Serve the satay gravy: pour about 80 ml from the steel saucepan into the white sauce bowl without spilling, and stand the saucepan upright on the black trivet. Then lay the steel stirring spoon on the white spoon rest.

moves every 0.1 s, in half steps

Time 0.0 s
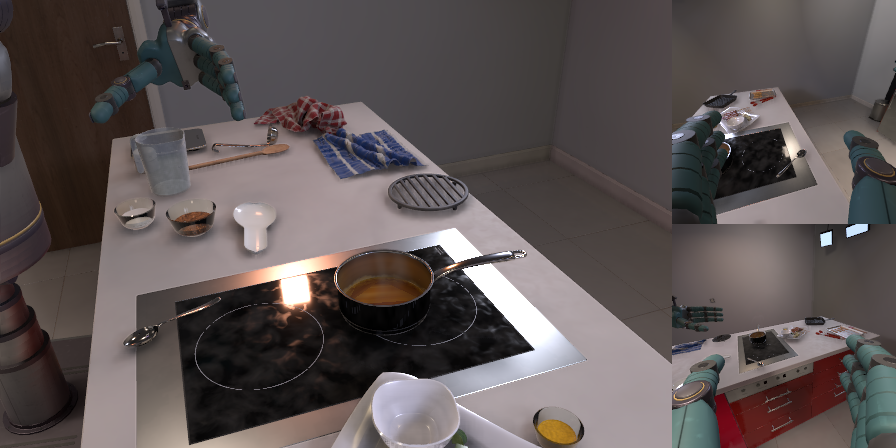C529 R287562399599514493492507401202t500381732i537616735m500616735r463616735e176455456 L422573498510523403401508492202t500620732i537383734m500383734r463383734e393445561

R497496503 L497496503t500499500i500501500m500501500r500501500
L503498500t500494500i500506500m500506500r500506500
L511500499500498500500t500488500i500512500m500512500r500512500
L527508494500494503500t500489500i500512500m500512500r500512500
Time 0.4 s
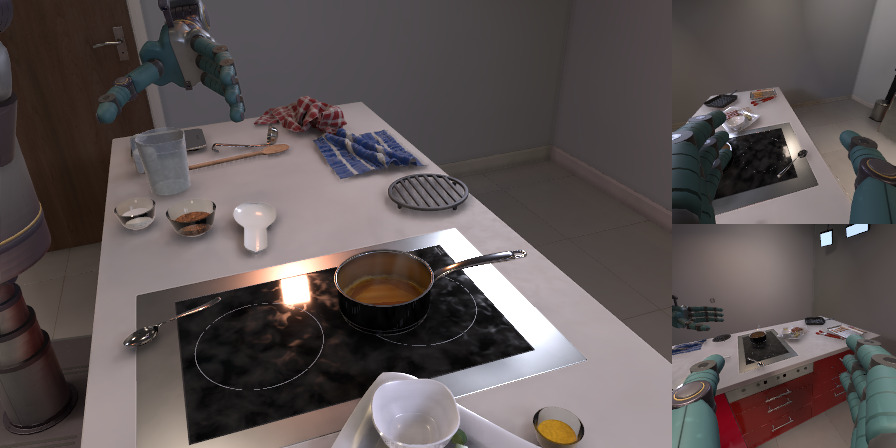C529 R287562399599514493492507401202t500381732i537616735m500616735r463616735e176455457 L424573498510524403401507491189t500610732i537393735m500393735r463393735e393445561

L546514490502490504500t500491500i500511500m500511500r500511500
L566520483505486507500t500493500i500511500m500511500r500511500
L582524477505480510500t500494500i500511500m500511500r500511500
L591528473506474511500t500493500i500511500m500511500r500511500
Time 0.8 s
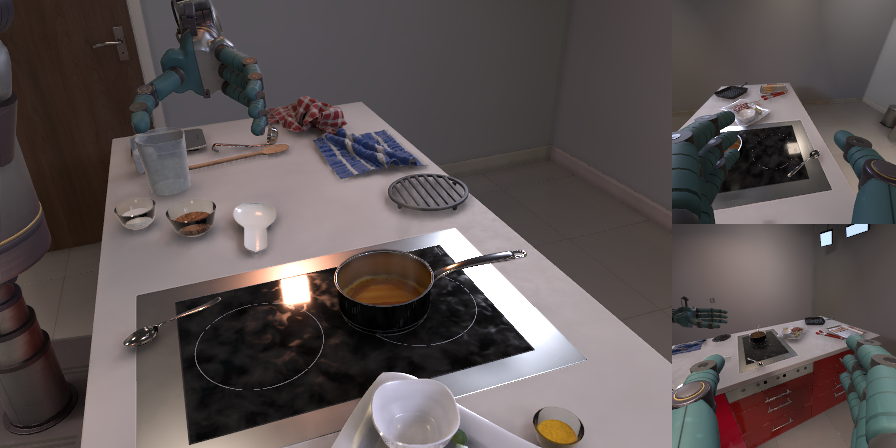C529 R287562399599514493492507401202t500381732i537616735m500616735r463616735e176454457 L437578494517526405401502483168t500602733i537406735m500406735r463406735e397448559

L595530475508470512500t500492500i500511500m500511500r500511500
L595528475509468514500t500492500i500511500m500511500r500511500
L595528475509464514500t500491499i500511500m500511500r500511500
L591526473509464514500t500491499i500511500m500511500r500511500
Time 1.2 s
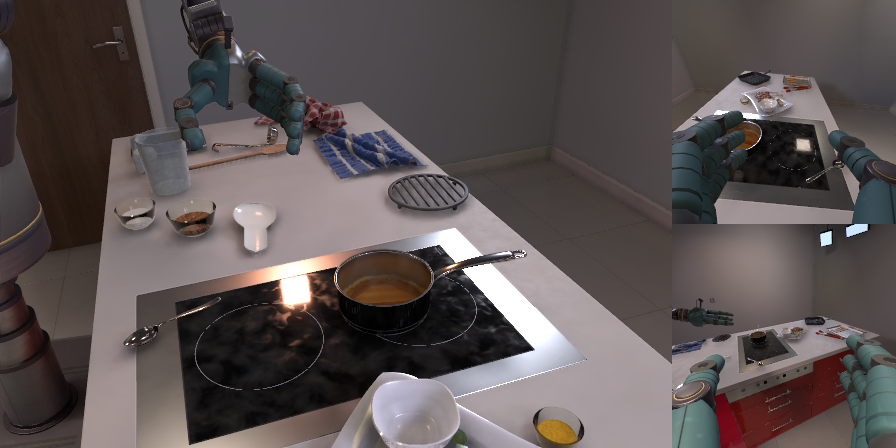C529 R287562399599514493492507401202t500381732i537616735m500616735r463616735e176454457 L460586488534533412408492462141t500591732i537421735m500421735r463421735e399450555

L589526475511462515500t500490499i500512500m500512500r500512500
L588524476511462515500t500490500i500512500m500512500r500512500
L584524475511462515500t500489500i500512500m500512500r500512500
L584522475511464515500t500489500i500512500m500512500r500512500
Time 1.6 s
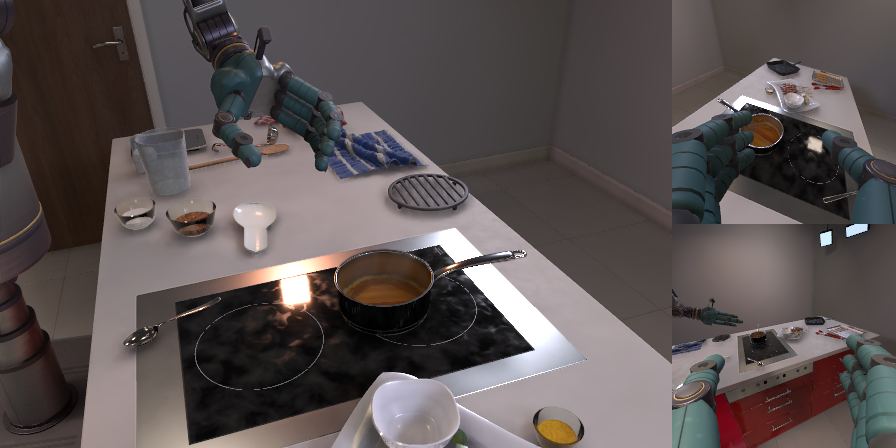C529 R287562399599514493492507401202t500381732i537616735m500616735r463616735e176454457 L479592483548543424421484441115t500580732i537436735m500436735r463436735e399450549

L582522477511464515500t500489500i500512500m500512500r500512500
L584522478511464515500t500489500i500512500m500512500r500512500e498500472
L584522475511464515500t500489500i500510500m500510500r500510500e501504469
L585522474511464515500t500488500i500505500m500505500r500505500e505508461
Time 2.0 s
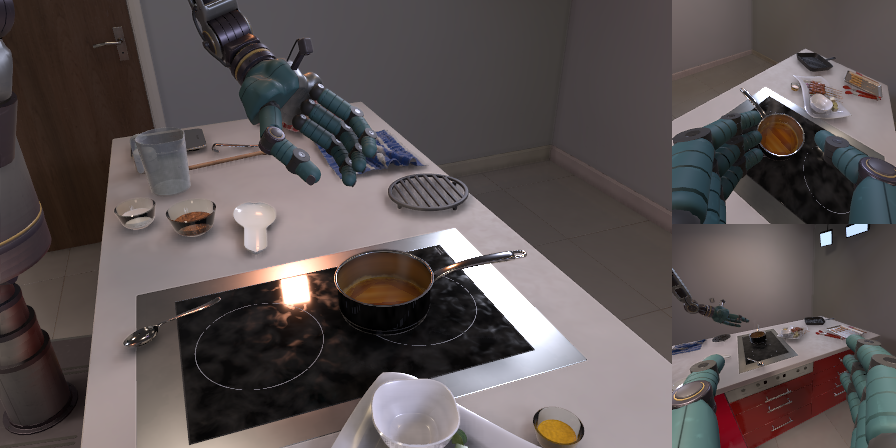C529 R287562399599514493492507401202t500381732i537616735m500616735r463616735e176454457 L497598478558553439439479424088t500567732i537450735m500450735r463450735e400451544

L585522474509464516500t500488500i500503500m500503500r500503500
L589522475511464515500t500488500
L593524473511464515500t500499500
L596524473511464515500t500494499i500505499m500505499r500505499
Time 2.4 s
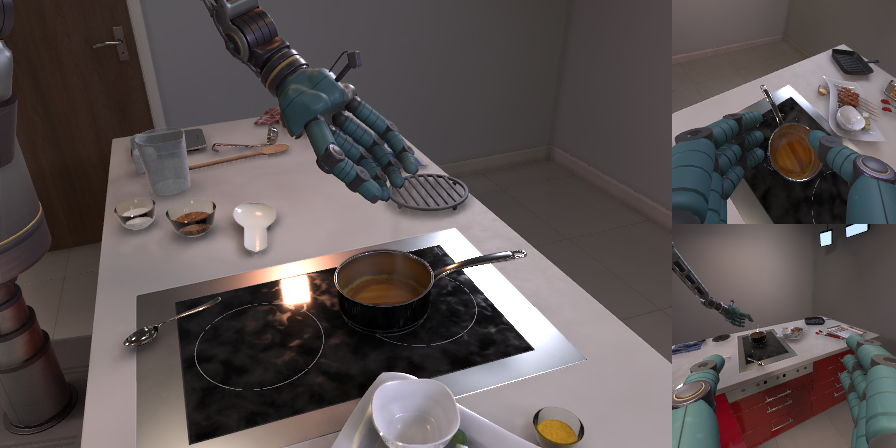C529 R287562399599514493492507401202t500381732i537616735m500616735r463616735e176454457 L517605473563564456461478411077t500557732i537452735m500452735r463452735e403455535

L597526472508464515500t500497500i500501500m500501500r500501500
L599526470508468512500t500495500e516558394
L599526470509470511500t500497500i500501500m500501500r500501500e519570388
L600524469508474509500t500490498i500505499m500505499r500505499e523582402
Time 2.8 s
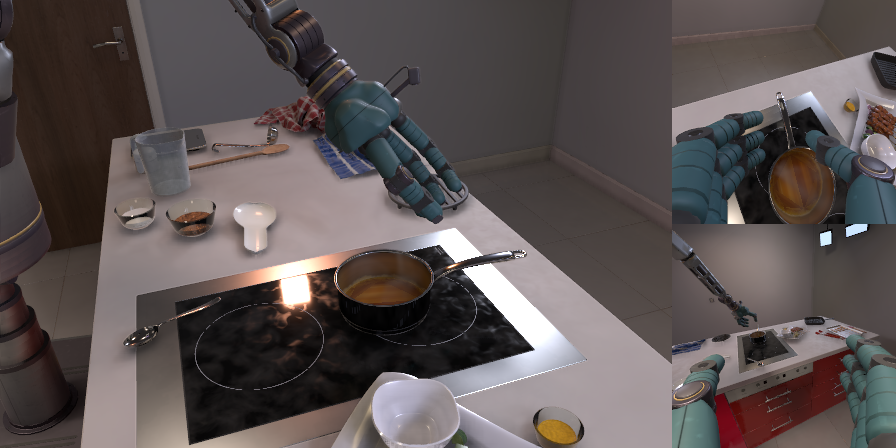C529 R287562399599514493492507401202t500381732i537616735m500616735r463616735e176454457 L537612468563573473483479404070t500552732i537454735m500454735r463454735e408466521

L599524470506476508500t500498500i500499500m500499500r500499500e534592431
L598526477504480504500e544600459
L586524475503488500500e547596486
L557518487
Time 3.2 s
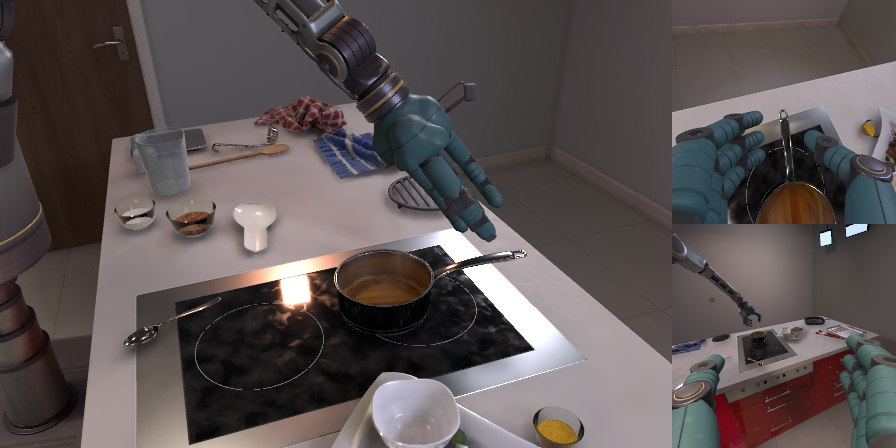C529 R287562399599514493492507401202t500381732i537616735m500616735r463616735e176454457 L555618463561577483495482402068t500550732i537453735m500453735r463453735e417484516

L535506491
L518498497
R494498500
hold
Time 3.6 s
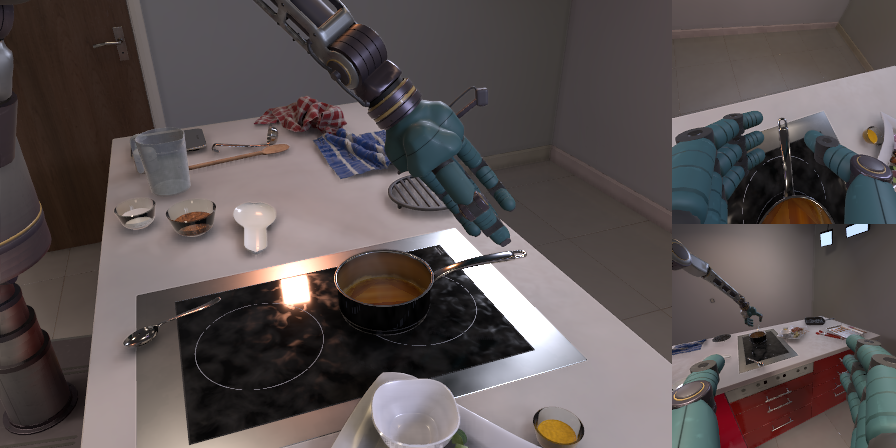C529 R287562399599514493492507401202t500381732i537616735m500616735r463616735e176454457 L559619462562576482494482402069t500550732i537453735m500453735r463453735e420490516

hold
L497494503
hold
L497496503
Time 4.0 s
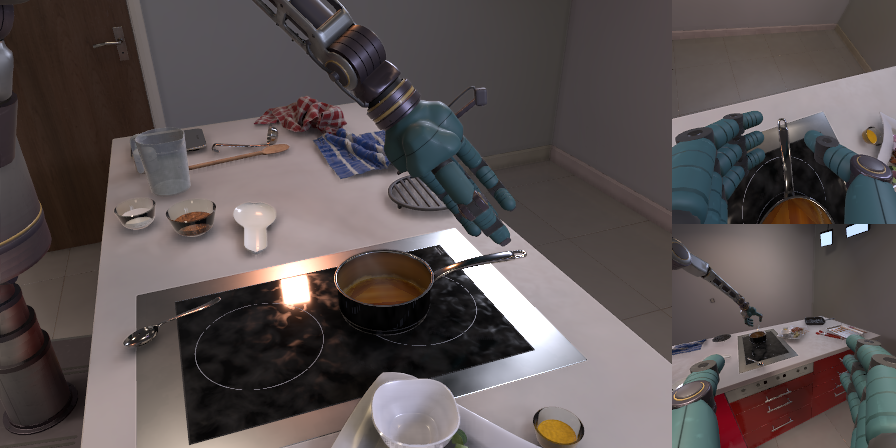C529 R287562399599514493492507401202t500381732i537616735m500616735r463616735e176454457 L559619462563576482494482402069t500550732i537453735m500453735r463453735e420489516

L499506501
L500520500
L501540499
L501556499
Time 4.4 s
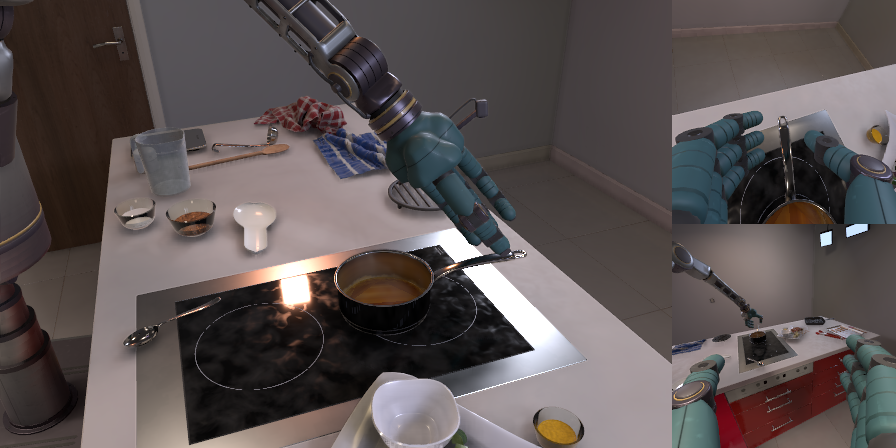C529 R287562399599514493492507401202t500381732i537616735m500616735r463616735e176454457 L559625461562576482494482402069t500550732i537453735m500453735r463453735e421493515

L503558500
L500552506
L498538514
L494528524500498500500
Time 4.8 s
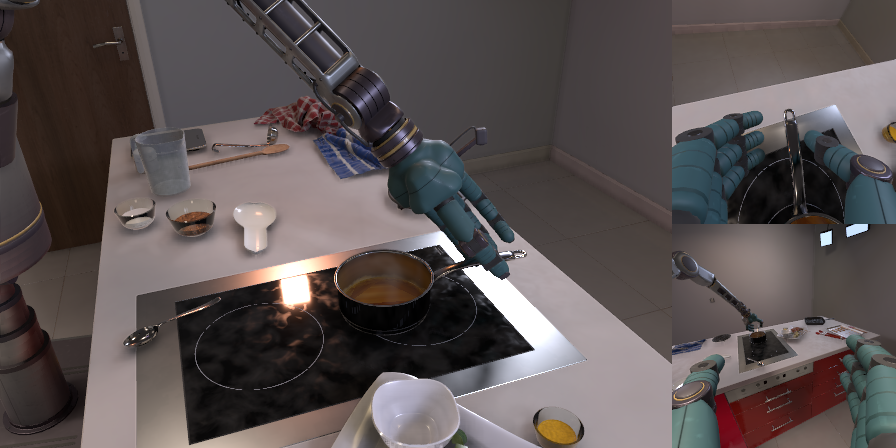C529 R287562399599514493492507401202t500381732i537616735m500616735r463616735e176454457 L560636463563576482494482402069t500550732i537453735m500453735r463453735e423501513

L493516532499494501500
L491510540498488506500
L486502546495480509500
L482498556494474513500
